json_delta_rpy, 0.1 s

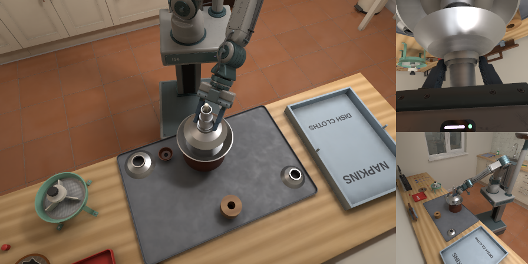R 595 20 223, 63 -39 -67, 53 85 0, 57. Camera 1014 -48 929, -48 5 -88, 9 100 0

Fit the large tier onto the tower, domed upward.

{"arm": {"position": {"x": 0.3, "y": 0.0, "z": -2.4}, "grip": 0.41}}
